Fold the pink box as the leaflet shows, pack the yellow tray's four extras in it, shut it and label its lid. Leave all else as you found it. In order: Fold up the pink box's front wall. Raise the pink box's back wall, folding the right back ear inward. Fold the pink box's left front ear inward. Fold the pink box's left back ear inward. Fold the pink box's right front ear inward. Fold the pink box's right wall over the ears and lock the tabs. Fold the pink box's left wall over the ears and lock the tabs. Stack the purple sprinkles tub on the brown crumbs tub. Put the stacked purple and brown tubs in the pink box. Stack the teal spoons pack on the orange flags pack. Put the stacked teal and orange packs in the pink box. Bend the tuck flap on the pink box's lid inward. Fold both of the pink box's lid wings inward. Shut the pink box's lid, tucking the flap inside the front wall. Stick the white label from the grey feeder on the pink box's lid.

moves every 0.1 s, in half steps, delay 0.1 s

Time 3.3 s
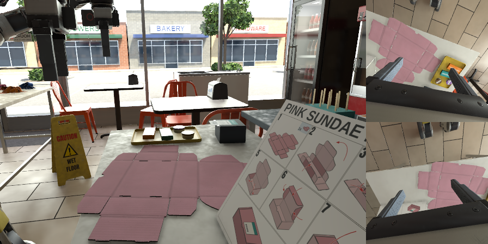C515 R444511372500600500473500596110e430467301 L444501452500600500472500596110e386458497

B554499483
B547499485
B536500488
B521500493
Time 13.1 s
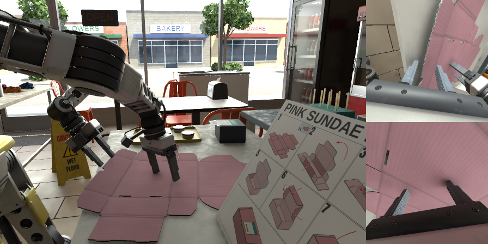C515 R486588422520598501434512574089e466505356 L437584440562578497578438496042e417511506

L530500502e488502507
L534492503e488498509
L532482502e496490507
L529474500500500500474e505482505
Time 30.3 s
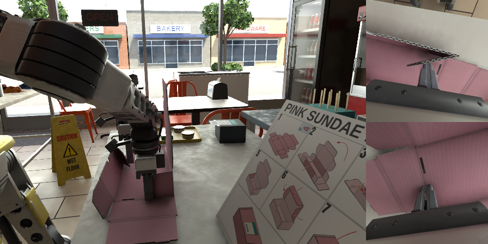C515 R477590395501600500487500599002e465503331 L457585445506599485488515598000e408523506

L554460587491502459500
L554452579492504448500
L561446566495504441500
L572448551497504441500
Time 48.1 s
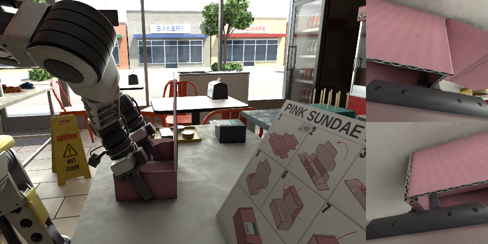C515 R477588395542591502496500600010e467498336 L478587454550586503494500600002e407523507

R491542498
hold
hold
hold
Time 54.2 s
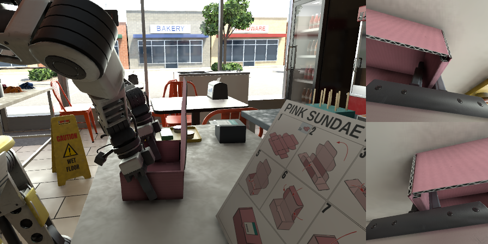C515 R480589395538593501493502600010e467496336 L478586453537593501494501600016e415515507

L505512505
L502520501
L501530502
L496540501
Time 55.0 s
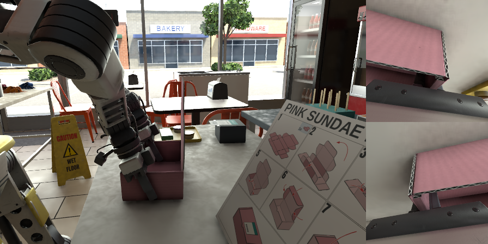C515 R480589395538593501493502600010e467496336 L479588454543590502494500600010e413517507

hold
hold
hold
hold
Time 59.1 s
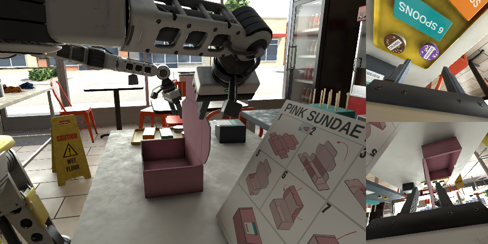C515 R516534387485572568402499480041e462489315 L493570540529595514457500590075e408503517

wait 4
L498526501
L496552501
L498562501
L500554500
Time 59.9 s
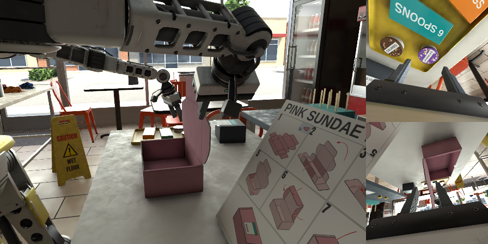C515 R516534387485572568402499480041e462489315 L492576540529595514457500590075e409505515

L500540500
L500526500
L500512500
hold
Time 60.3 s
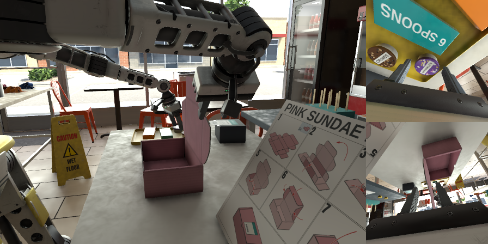C515 R516534387485572568402499480041e462489315 L492585540529595514457500590075e411510512

hold
L500500500500500500480
hold
hold
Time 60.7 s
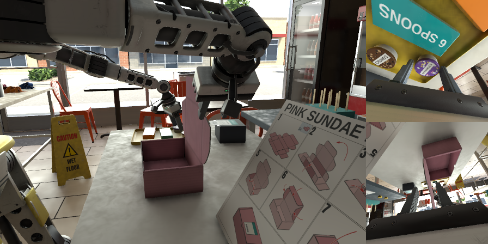C515 R516534387485572568402499480041e462489315 L492585540529595514457500590057e411510512

hold
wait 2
L499474498
L503452495
L511452478
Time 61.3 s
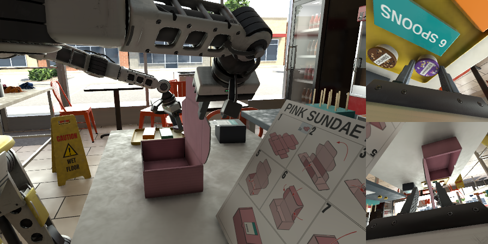C515 R516534387485572568402499480041e462489315 L492583540529595514457500590056e410509513

L520466457
L529482436
L534494425e529494484
L531504430
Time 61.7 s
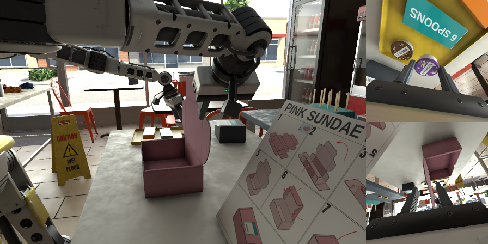C515 R516534387485572568402499480041e462489315 L496575531529595514457500590056e411506514

L526506443
L517512462
L509514479
L504514491
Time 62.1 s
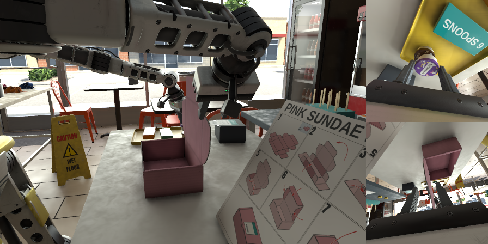C515 R516534387485572568402499480041e462489315 L502577519529595514457500590056e416506510

L501510498
L500506500
hold
hold
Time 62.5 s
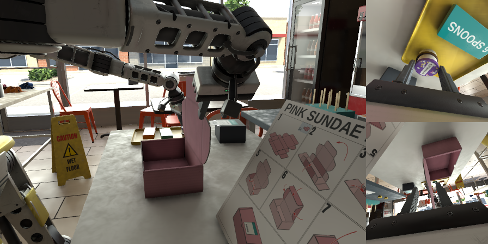C515 R516534387485572568402499480041e462489315 L503579517529595514457500590056e417508508

L500500500500500500513
hold
hold
hold
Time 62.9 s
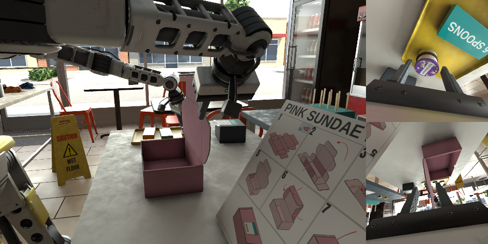C515 R516534387485572568402499480041e462489314 L502579517529595514457500590069e417508508

L501502502
L505518503
L507532502
L507528502
L504518501
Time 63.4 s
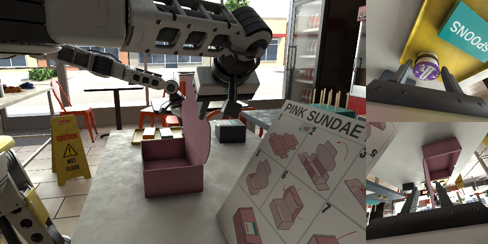C515 R516534387485572568402499480041e462489314 L504584518529595514457500590069e418509506

hold
L500502500
L500500500500500500486
hold
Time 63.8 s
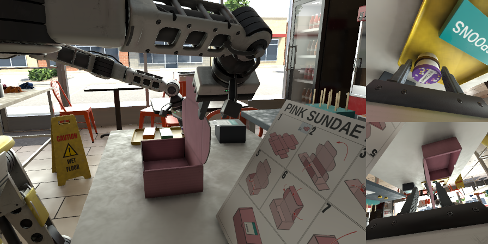C515 R516534387485572568402499480041e462489314 L504585518529595514457500590068e420511505

hold
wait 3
L497466497
L491436490
L471432470
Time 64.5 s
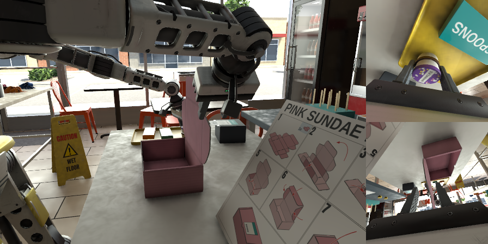C515 R516534387485572568402499480041e462489314 L504583518529595514457500590057e419509506

L450448445
L435460420e455476541
L430468401500498500500e465480530
L437470388
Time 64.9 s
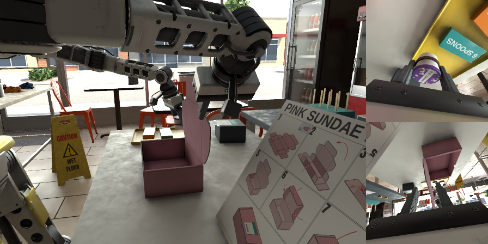C515 R516534388485572568402499480041e462489315 L494570506530595514457500590057e409503516

L448468383
L464466379
L479466373
L496470371499498502500e567500449
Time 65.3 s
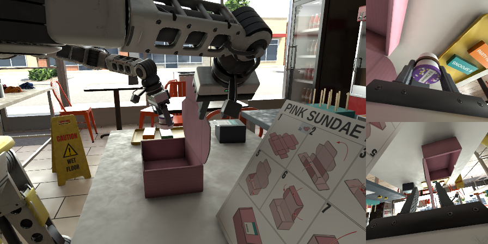C515 R516534388485572568402499480041e462489315 L483563481530594514456500590057e409502516

L509472369e578498434
L517480371500498500500e578504419
L523488370e573510408
L523498370e566508399
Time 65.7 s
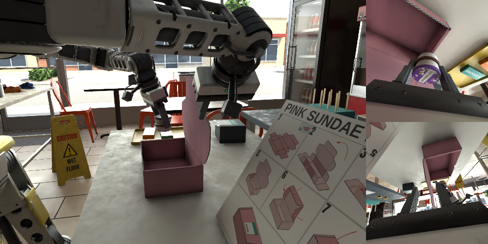C515 R516534387485572568402499480041e462489315 L484557452529595515455500589057e425503502

L519508371500498500500e556510394
L512520373e543514391
L501526382e530516397
L497518426
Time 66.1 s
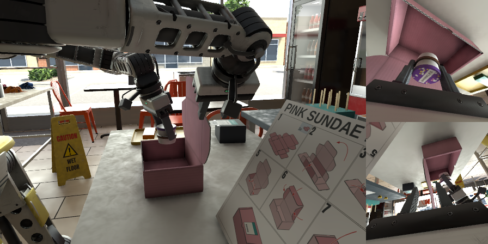C515 R516534387485572568402499480041e462489315 L488559424528595515454500589057e438505478

L498506476
hold
hold
hold
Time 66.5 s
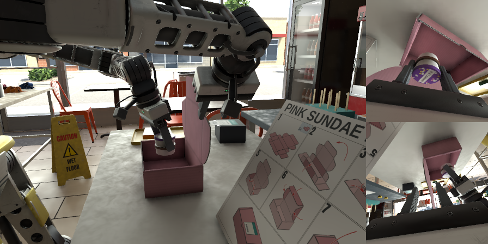C515 R516534388485572568402499480041e462489315 L488561414529595515454500589057e440507470

hold
L500540500
L502580499
L501592498
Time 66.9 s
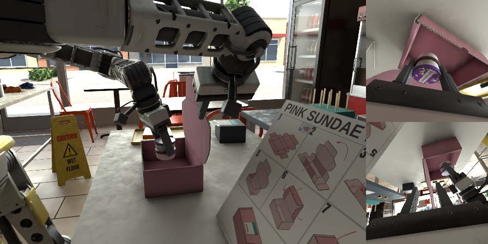C515 R516534387485572568402499480041e462489315 L488567414529595515454500589057e439509470

L500580500
L498560501e492522492
L500536500
L500520500
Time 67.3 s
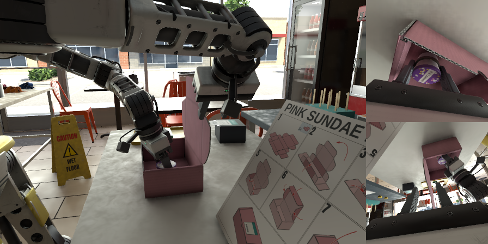C515 R516534387485572568402499480041e462489315 L488583414529595515454500589057e436517467

L500510500
L500504500
hold
hold
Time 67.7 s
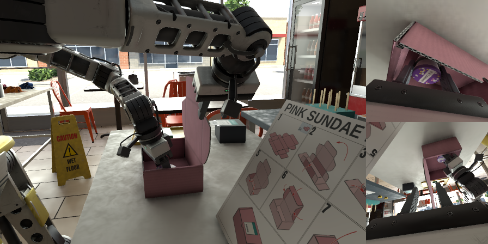C515 R516534387485572568402499480041e462489314 L488585414529595515454500589057e436518466

hold
L500500500500500500512
hold
hold
hold
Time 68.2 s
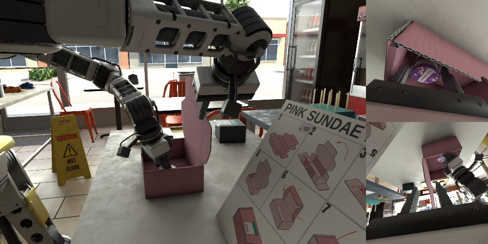C515 R516534387485572568402499480041e462489314 L488585414529595515454500589069e436518466

L500476500
L500432500
L500408506500498500500
L498410515498494501500e512456528
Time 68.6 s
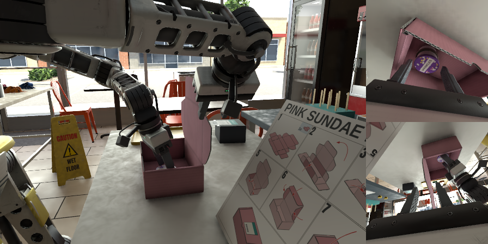C515 R516534387485572568402499480041e462489314 L488576414529595515454500589069e437515468

L493434545497484503500
L487466584493472504500
L482492610491464505500
L478504620489460507500
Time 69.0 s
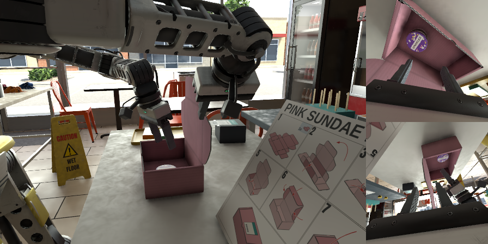C515 R516534387485572568402499480041e462489314 L486564428525596515441503580069e436509479

L474508621489458507500e448502591
L474510621491458505500e444496585
L472512621491458505500
L474514621489460507500
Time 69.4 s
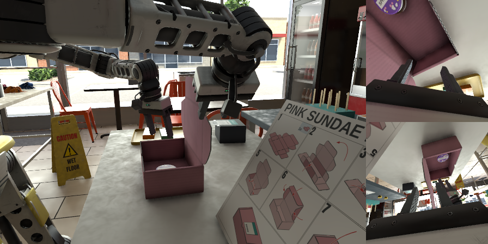C515 R516534387485572568402499480041e462489315 L480565455517598514418506557069e425510499

L478514620489460507500
L481514621491460505500
L485514622491460505500e445488544
L491514620491460506500e457488532
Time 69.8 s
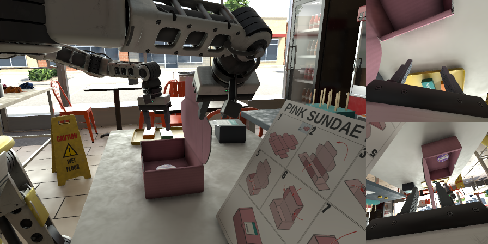C515 R516534387485572568402499480041e462489314 L475569481509599510404506529069e411510512

L499514620491460505500e469490523
L505514621491462505500e483492513
L514510621491464505500e501494502
L521512619491464505500e520496490
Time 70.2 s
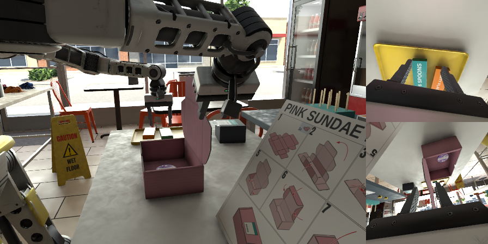C515 R516534387485572568402499480041e462489314 L475571509502600504400502499069e403507518

L520508590493472504500
L509504541
L502500508502498499500
hold
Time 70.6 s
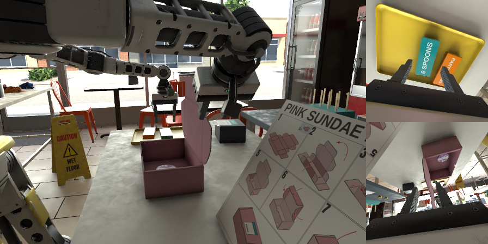C515 R516534387485572568402499480041e462489314 L478573524500600499401500483069e407507516

hold
L502528501
L503554503500498500500
L501560502
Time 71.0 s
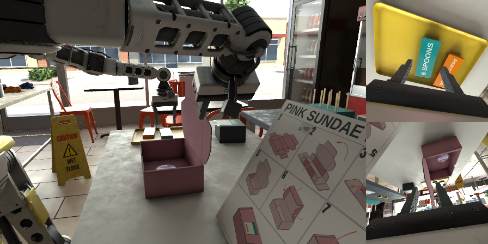C515 R516534387485572568402499480041e462489314 L478577524500600500402500483069e408508515

L500552500
L500540500
L500526500
L500512500
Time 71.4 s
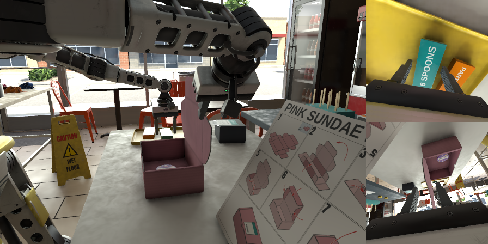C515 R516534387485572568402499480041e462489314 L478587524500600500402500482069e410513512

hold
hold
L500500500500500500479
hold
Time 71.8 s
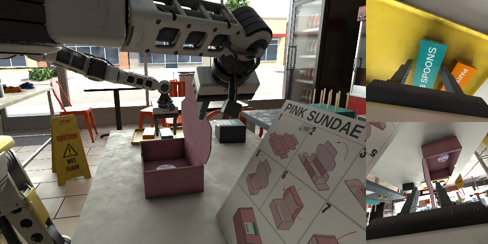C515 R516534387485572568402499480041e462489315 L478588524500600500402500482069e410513511

hold
hold
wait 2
L496474501500502500500
L486452504
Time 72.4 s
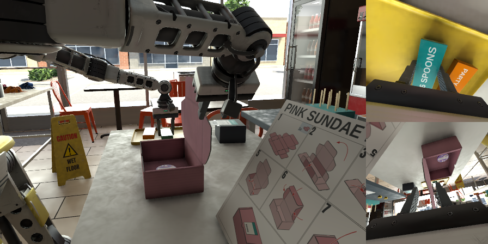C515 R516534387485572568402499480041e462489315 L478588524500600500402500482049e410513511

L463456508500506500500
L441474512500510500500
L431492514500512500500
L433502512498512501500
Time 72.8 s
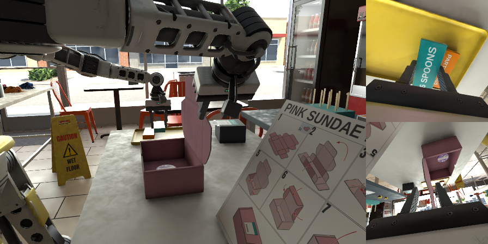C515 R516534387485572568402499480041e462489315 L469580526500600500401500488049e400510519

L450510507498510501500e456486520
L471514506
L486514504500502500500
L494512502
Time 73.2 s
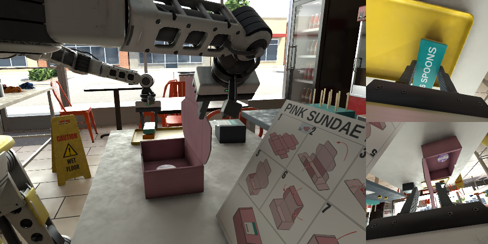C515 R516534387485572568402499480041e462489315 L459582528500600500400500493049e390507523

L498508501
hold
hold
L502500499500500500513
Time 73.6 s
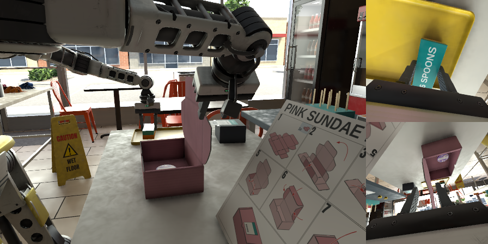C515 R516534387485572568402499480041e462489315 L459583528500600500400500494049e390508523

hold
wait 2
L500502500
L500514500
L500526500
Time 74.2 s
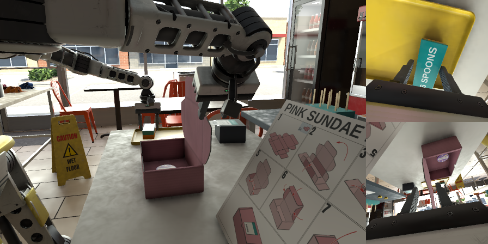C515 R516534387485572568402499480041e462489315 L459583528500600500400500494062e390508523

L500524500
L500516500
hold
hold
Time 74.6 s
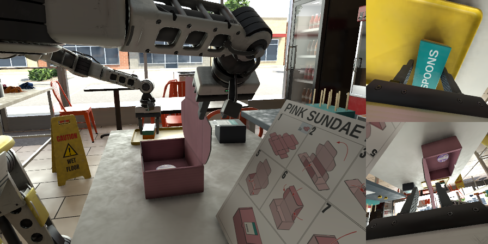C515 R516534387485572568402499480041e462489315 L459588528500600500400500494062e391510522

L498500501500500500486
hold
L500500500
hold
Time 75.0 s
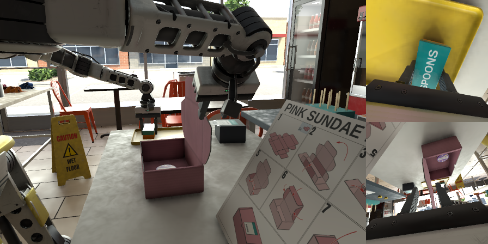C515 R516534387485572568402499480041e462489315 L459588528500600500400500494050e391510522

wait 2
L501468498
L503436489
L509434463500498500500
L515450432
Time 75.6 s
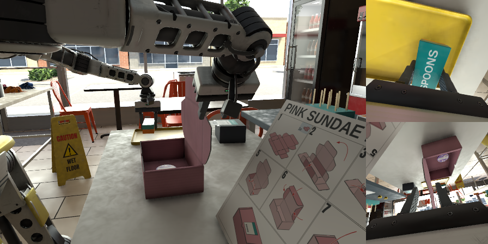C515 R516534387485572568402499480041e462489315 L459580526501600500400501494050e389507523

L520460404501496502500
L521464387501494502500e532500489
L521466378500494500500e541502485
L521466378
